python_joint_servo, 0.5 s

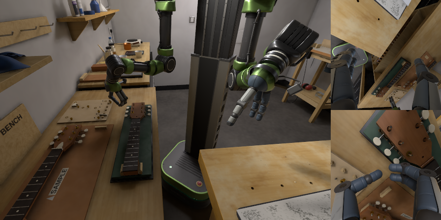R joints 7 -6 114 -32 -103 -108, 411 -298 83, -3 15 -99, -2 99 15, 13, tips 0 -16 129, 12 14 131, -12 14 131. L joints 32 -3 141 40 -92 149, 441 324 273, 27 -10 -96, 91 -31 29, 126, tips 0 75 145, 12 -74 147, -12 -74 147. Torso joints 756. Base. Camera 880 360 557, -67 -49 -56, -58 81 -2
right.servo_j([0.123, -0.098, 1.995, -0.557, -1.792, -1.880])
right.gripper.move(0.013)
right.move_thumb(0.000, -0.016, 0.129)
right.move_index(0.012, 0.014, 0.131)
right.move_middle(-0.012, 0.014, 0.131)
left.servo_j([0.555, -0.059, 2.456, 0.703, -1.611, 2.593])
left.gripper.move(0.126)
left.move_thumb(0.000, 0.075, 0.145)
left.move_index(0.012, -0.074, 0.147)
left.move_middle(-0.012, -0.074, 0.147)
torso.move(0.756)
base.move(0.000, 0.000, 0.000)

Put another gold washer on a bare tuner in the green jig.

right.servo_j([0.392, 0.129, 1.732, -0.657, -1.731, -1.893])
right.move_index(0.012, 0.013, 0.131)
left.servo_j([0.555, -0.060, 2.457, 0.704, -1.612, 2.592])
